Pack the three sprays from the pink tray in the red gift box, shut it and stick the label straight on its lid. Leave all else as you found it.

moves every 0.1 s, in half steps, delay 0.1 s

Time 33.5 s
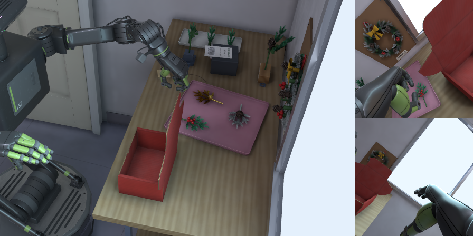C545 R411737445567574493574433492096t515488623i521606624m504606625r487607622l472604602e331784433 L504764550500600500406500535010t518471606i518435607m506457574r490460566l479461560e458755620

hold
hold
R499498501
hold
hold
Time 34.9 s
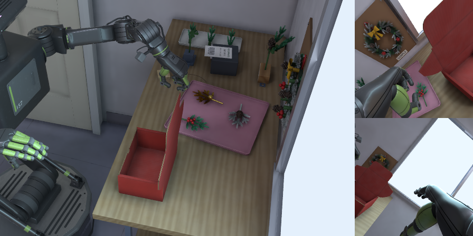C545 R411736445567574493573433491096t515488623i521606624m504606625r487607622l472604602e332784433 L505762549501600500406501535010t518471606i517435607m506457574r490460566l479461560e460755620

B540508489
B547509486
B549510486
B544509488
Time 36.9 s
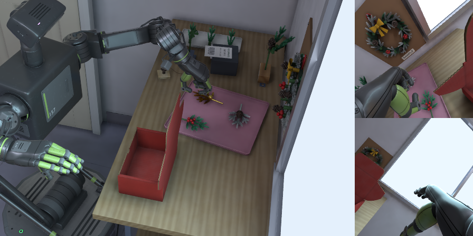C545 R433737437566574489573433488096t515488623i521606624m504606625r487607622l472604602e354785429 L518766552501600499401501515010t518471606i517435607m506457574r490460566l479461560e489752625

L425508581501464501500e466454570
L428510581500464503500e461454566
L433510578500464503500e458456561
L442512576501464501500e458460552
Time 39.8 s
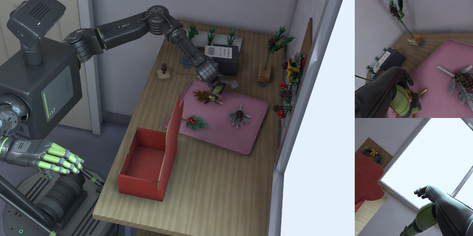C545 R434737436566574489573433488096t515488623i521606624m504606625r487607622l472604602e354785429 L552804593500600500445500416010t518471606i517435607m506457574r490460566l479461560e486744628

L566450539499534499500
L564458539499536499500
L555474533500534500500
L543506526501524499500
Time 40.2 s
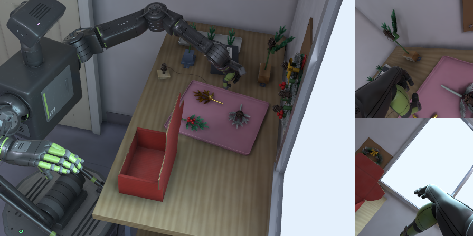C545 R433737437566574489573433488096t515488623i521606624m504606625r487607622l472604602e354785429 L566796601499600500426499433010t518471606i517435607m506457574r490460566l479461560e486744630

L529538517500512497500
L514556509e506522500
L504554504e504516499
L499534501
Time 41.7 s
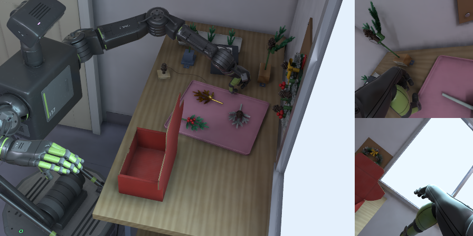C545 R434737437566574489573433488096t515488623i521606624m504606625r487607622l472604602e354785429 L570808603500600500423500437010t518471606i517435607m506457574r490460566l479461560e486749632

L427474533500482500500
L412472538499476501500e465480560
L407470538499474501500
L405470536501476501500
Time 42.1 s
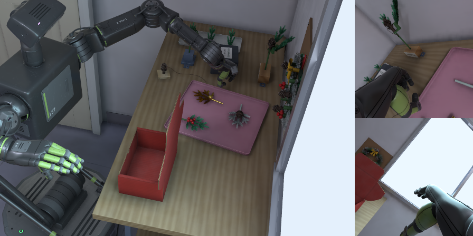C545 R433737437566574489573433488096t515488623i521606624m504606625r487607622l472604602e354785429 L553803610501600500433500426010t518471606i517435607m506457574r490460566l479461560e478745646

L407470538501476501500
L407470538500474503500
L405470539500474503500e459506549
L407474538500476503500e459508547
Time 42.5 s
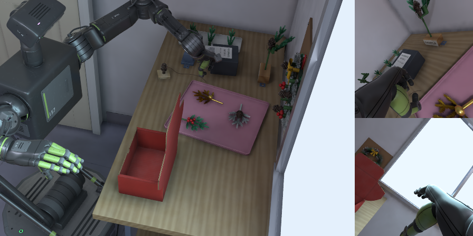C545 R433737437566574489573433488096t515488623i521606624m504606625r487607622l472604602e354785429 L530796619501600500450500413010t518471606i517435607m506457574r490460566l479461560e469746658

L417486534500476503500
L428502528500476503500
L447528522501484501500
L465550516501492501500
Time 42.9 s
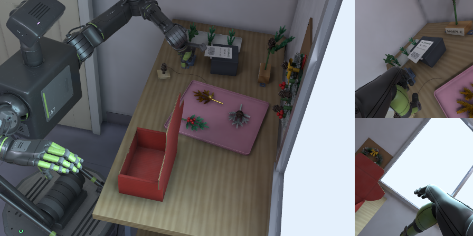C545 R433737437566574489573433488096t515488623i521606624m504606625r487607622l472604602e354785429 L515795625501600500463500407010t518471606i517435607m506457574r490460566l479461560e463751665

L483560508
L493556501
L497534500
L500510500
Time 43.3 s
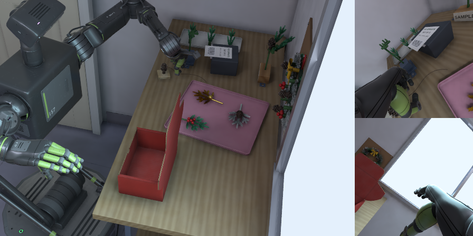C545 R433737437566574489573433488096t515488623i521606624m504606625r487607622l472604602e354785429 L512808627500600500465500406010t518471606i517435607m506457574r490460566l479461560e462755667

hold
hold
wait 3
L501500499
hold
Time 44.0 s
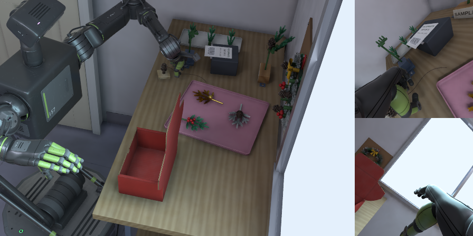C545 R433737437566574489573433488096t515488623i521606624m504606625r487607622l472604602e354785429 L512808627500600500465500406010t518471606i517435607m506457574r490460566l479461560e462755667

hold
hold
L500478500
L500456500
L500438500e496478498
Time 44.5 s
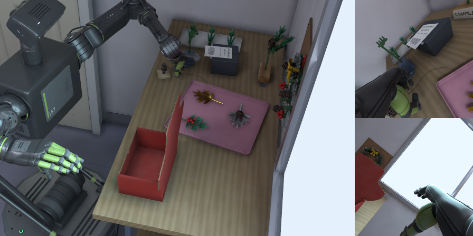C545 R433737437566574489573433488096t515488623i521606624m504606625r487607622l472604602e354785429 L512805627500600500465500406010t518471606i517435607m506457574r490460566l479461560e462754667

L503428500e495456494
L503422500e490442493
L500422500e488442492
L500434500e488452492
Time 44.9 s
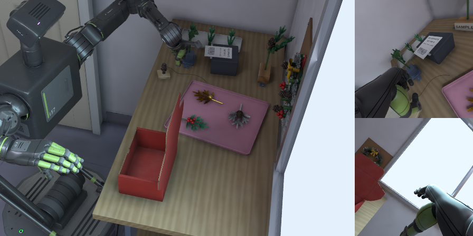C545 R433737437566574489573433488096t515488623i521606624m504606625r487607622l472604602e354785429 L512789627500600500465500406010t518471606i517435607m506457574r490460566l479461560e460743665

L500452500e490462493
L500474500e493476495
hold
hold
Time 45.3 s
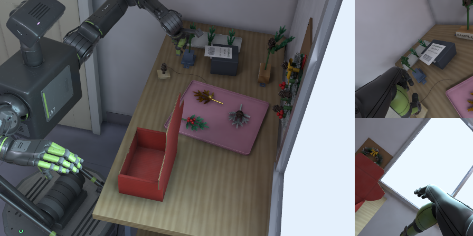C545 R433737437566574489573433488096t515488623i521606624m504606625r487607622l472604602e354785429 L512780627500600500465500406010t518471606i517435607m506457574r490460566l479461560e458738664

hold
L519504482500502500500e519500485
L541508462500504500500
L557514444500506500500
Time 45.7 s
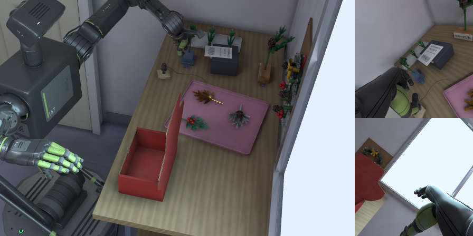C545 R433737437566574489573433488096t515488623i521606624m504606625r487607622l472604602e354785429 L516782623500600500464500407010t518471606i517435607m506457574r490460566l479461560e462736660

L568518435500508500500
L570518432499508499500
L570518432499508499500e547480424
L570520432499508499500e545486420
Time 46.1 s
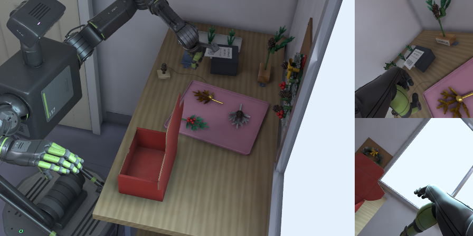C545 R433737437566574489573433488096t515488623i521606624m504606625r487607622l472604602e354785429 L533786606500600500458500409010t518471606i517435607m506457574r490460566l479461560e473731644

L569520433499508499500e541498421
L560528441499510499500e538512432
L551538450499508499500e536532448
L538554465499504499500e533540462
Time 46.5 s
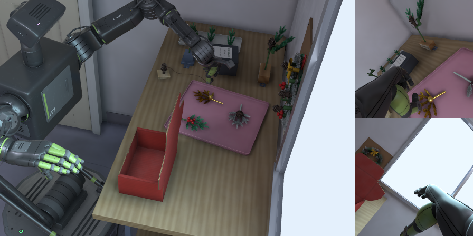C545 R433737436566574489573433488096t515488623i521606624m504606625r487607622l472604602e354785429 L545792594499600500453500412010t518471606i517435607m506457574r490460566l479461560e482734628

L525568480
L513566491
L503556497e513538499
L499530501e508530506
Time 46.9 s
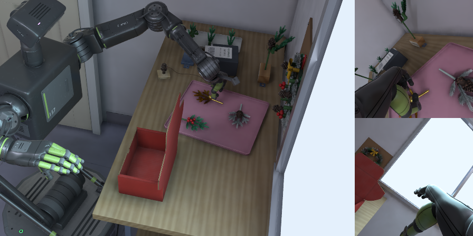C545 R434737437566574489573433488096t515488623i521606624m504606625r487607622l472604602e354785429 L549808591499600500452500412010t518471606i517435607m506457574r490460566l479461560e487742624

L498508504
hold
L499498501
hold
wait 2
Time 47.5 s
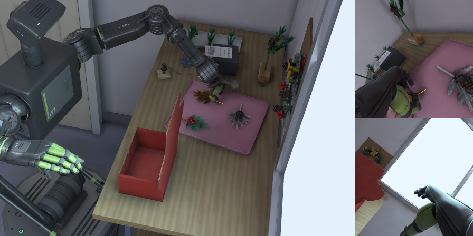C545 R434737437566574489573433488096t515488623i521606624m504606625r487607622l472604602e354785429 L549808591500600500453500412010t518471606i517435607m506457574r490460566l479461560e487744625

L497498503
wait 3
L500500503
L500504503
L500508503
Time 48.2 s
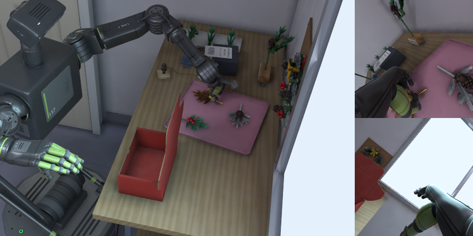C545 R433737437566574489573433488096t515488623i521606624m504606625r487607622l472604602e354785429 L548808591500600500453500412010t518471606i517435607m506457574r490460566l479461560e487744625

L500510503
L498508504
L497508503501500499500
L499508501
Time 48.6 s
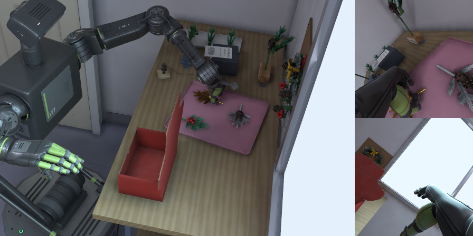C545 R434737437566574489573433488096t515488623i521606624m504606625r487607622l472604602e354785429 L549811591500600500453500412010t518471606i517435607m506457574r490460566l479461560e487745625

L499510501
L499498501
hold
Lt500501501
